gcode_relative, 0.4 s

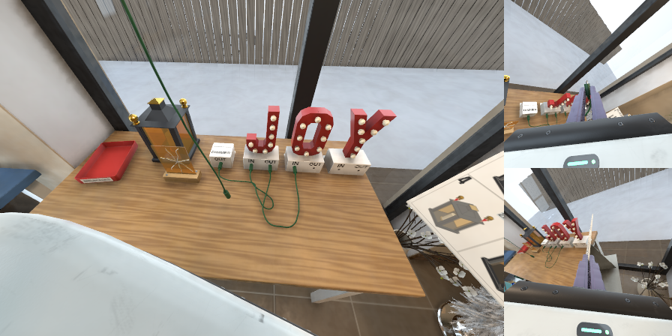R 462 -522 301, 54 68 -50, 47 -73 -49, 3. L 365 299 542, 85 -44 -29, -6 -62 79, 13. Base. Head 21 48. Camera 143 29 487, 62 24 -74, 37 -93 0

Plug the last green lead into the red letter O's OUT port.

T1 G91 G1 X0.0 Y0.0 Z0.0 A0.0 B0.0 C0.0 S0.2
T2 G91 G1 X68.1 Y-120.5 Z-3.3 A-6.1 B1.8 C-17.8 S0.4
